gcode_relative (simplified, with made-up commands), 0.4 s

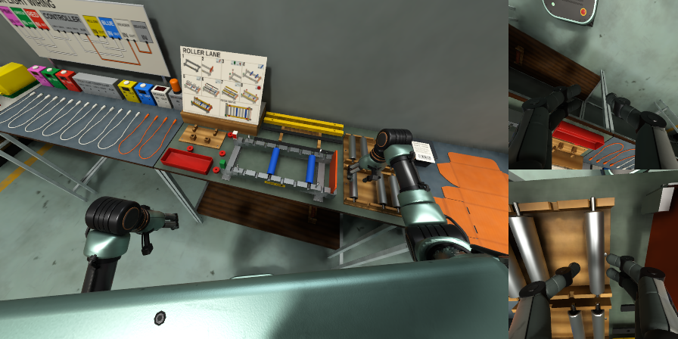R 490 -475 63, 0 0 -100, 34 94 0, 38, tips 0 -28 145, 12 27 147, -12 27 147. L 330 270 129, 21 0 -98, -15 99 -3, 36, tips 0 27 145, 12 -26 146, -12 -26 147. Base. Camera 123 -7 731, 55 -4 -83, -8 -100 0

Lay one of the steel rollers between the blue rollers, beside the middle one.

T1 G91 G1 X-0.4 Y3.2 Z-27.6 A0.0 B0.0 C0.5 S37.5
T2 G91 G1 X0.0 Y0.0 Z0.0 A0.0 B0.0 C0.0 S36.1
